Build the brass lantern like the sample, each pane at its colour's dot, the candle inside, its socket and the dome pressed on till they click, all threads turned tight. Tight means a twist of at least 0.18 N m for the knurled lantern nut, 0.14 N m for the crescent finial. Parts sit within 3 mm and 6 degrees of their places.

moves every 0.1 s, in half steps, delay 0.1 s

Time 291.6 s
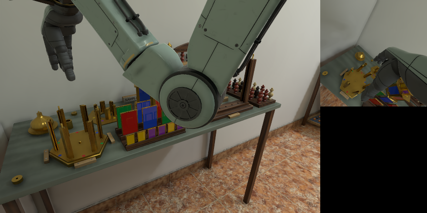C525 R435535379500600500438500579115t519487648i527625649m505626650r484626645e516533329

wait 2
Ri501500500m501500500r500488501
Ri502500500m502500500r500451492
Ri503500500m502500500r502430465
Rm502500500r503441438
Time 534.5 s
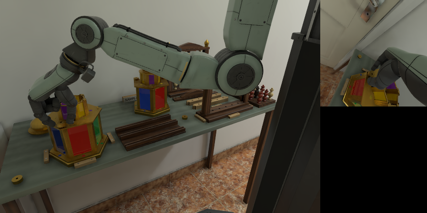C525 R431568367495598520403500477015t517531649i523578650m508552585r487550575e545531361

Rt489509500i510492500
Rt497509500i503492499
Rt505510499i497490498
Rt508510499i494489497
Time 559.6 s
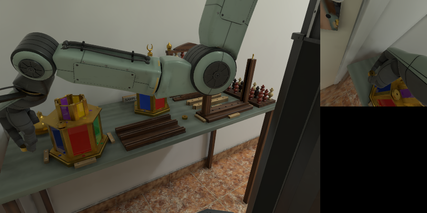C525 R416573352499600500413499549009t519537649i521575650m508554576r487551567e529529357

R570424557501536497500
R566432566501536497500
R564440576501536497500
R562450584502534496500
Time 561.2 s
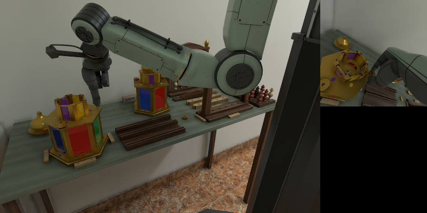C525 R448564396500600500468500595009t519537649i521575650m508554575r487551567e544531361

hold
hold
hold
hold
R500500500502500499500
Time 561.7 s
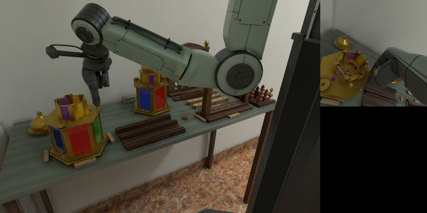C525 R448564396500600500468500595009t520537649i521575650m508554575r487551567e544531361

R499502498503500498500
R499506498
R500510500
R500510500
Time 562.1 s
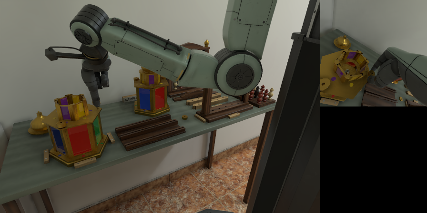C525 R448564395501600502468498595009t520537649i521575650m508554575r487551567e544531361

R500510500
R500510500
R500510500
R500508500
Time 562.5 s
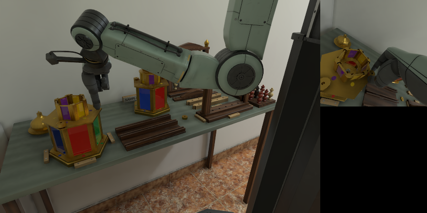C525 R448567395501600502468498595009t520537649i521575650m508554575r487551567e545531361

hold
hold
Rt501509498m500500501r500500501
Rt500499500i500501500m500500502r500499502
Rt500495500i501505500m500500503r500499503
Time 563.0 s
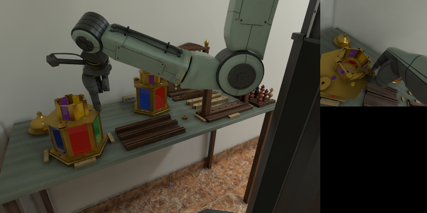C525 R448568396501600502468498595009t520537649i521576650m509554576r487551568e545531361

Rt496496500i504504500m500500503
Rt489500500i510500500m500500503r500500502
Rt484505500i514495500r500500502
Rt486508500i513492500m500500502r500500502
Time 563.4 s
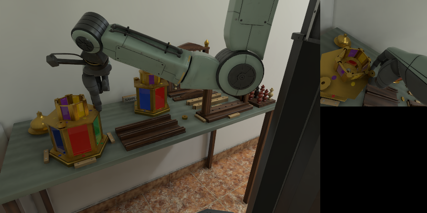C525 R448568395501600502468498595014t512534649i528579650m508554580r487550571e545531361

Rt494509500i506492500
Rt503510500i499491499m500500502r500500502
Rt508511499i494490497
Rt510507500i495492498
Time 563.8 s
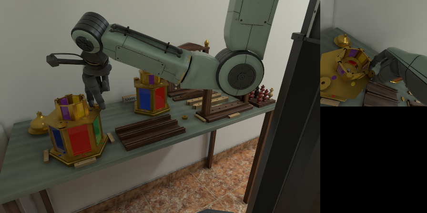C525 R448568395501600502468498595000t504543649i536569650m508554582r487550573e545531361

hold
Rt509505499i496494498m500500501
Rt510505498i495494497
Rt511505498i493494497r500499501
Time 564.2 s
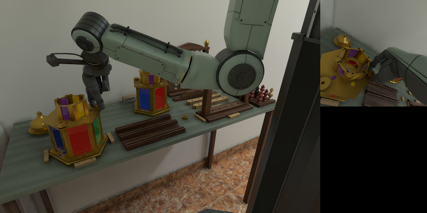C525 R448568396501600502468498595000t507543649i534570651m508554583r487550574e545531361

Rt512506498i493494497
Rt512507498i493493497
Rt512509498i494492497
Rt511510497i496491497
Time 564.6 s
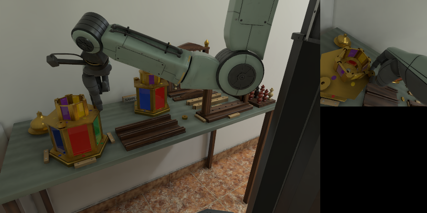C525 R448568396501600502468498595008t514538649i525575651m508554583r487549574e545531361

Rt505500499i497500499
Rt502497500i499502500
Rt501495500i500504500
Rt498497500i502503500
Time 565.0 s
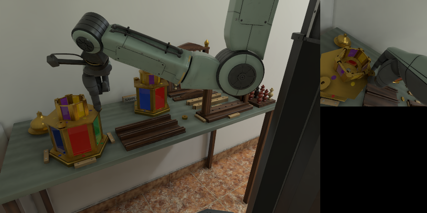C525 R448568396501600502468498595012t520535649i521577650m508554583r487549574e545531361

Rt492499500i507501500
Rt486504500i513497500
Rt485508500i514493500
Rt490509499i509492499
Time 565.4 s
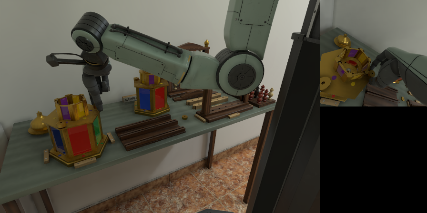C525 R448568395501600502468498595012t509535649i532578651m508554583r487549574e545531361

Rt499509499i502491499
Rt506510499i496490498
Rt509510499i494490498
Rt509506500i495494498
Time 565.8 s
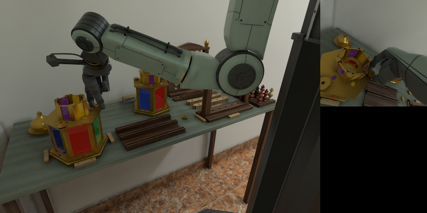C525 R448568395501600502468498595000t505544649i536568650m508554583r487549574e545531361

Rt509505500
Rt509505499i495495497
Rt510505498i494495497
Rt511505498i494495497
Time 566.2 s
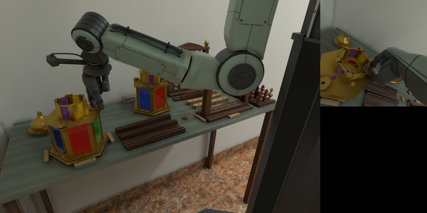C525 R448568395501600502468498595001t508542649i532571650m508554583r487549574e545531361

Rt512506498i494494498
Rt511508498i494493498
Rt510509497i495492497
R500500500t509510497i497491497
